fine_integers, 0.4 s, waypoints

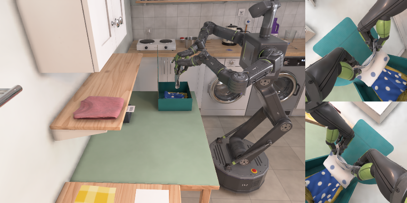R 561 -29 1083, 38 20 -90, 81 40 43, 0, tips 15 37 125, 21 50 125, 4 48 126, -12 46 121, -28 88 110. L 570 61 1077, 36 -18 -91, -82 41 -41, 0, tips 16 -33 124, 21 -48 125, 3 -47 125, -13 -47 122, -28 -49 109. Base. Camera 668 1381 1625, 6 -86 -51, -100 -5 -3
56140,-2872,108347,15085,24328,5542,0,1521,3678,12470,2105,4967,12545,359,4815,12602,-1240,4639,12121,-2788,8783,10968,56958,6144,107682,-15170,24435,-5188,0,1560,-3340,12440,2144,-4795,12491,290,-4691,12530,-1254,-4721,12187,-2755,-4925,10924,0,0,0

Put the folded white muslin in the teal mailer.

63731,-2501,102263,14786,23882,6284,0,1993,7651,10333,1849,2624,11351,545,3539,11850,-1248,4666,12134,-2713,8760,10969,64458,6782,101580,-14817,23954,-5976,0,1985,-7192,10468,1794,-2626,11432,481,-3645,11918,-1256,-4790,12172,-2746,-4922,10925,-5,15,1
